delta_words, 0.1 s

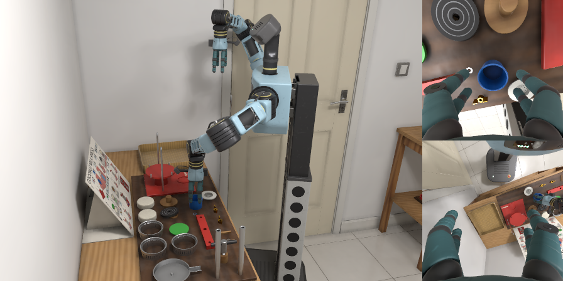R 45 429 1838, 0 100 0, -13 0 -99, 112, tips 19 -66 131, 19 66 131, -19 66 131, -19 -66 131. L -56 892 1464, 0 100 0, 4 0 100, 76, tips 19 47 131, 19 -46 131, -19 -46 131, -19 46 131. Base. Camera 967, 0 40 92, 100 -1 0

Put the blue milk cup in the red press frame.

R right 0 L down 5 close 6t500494500i500506500m500506500r500495500
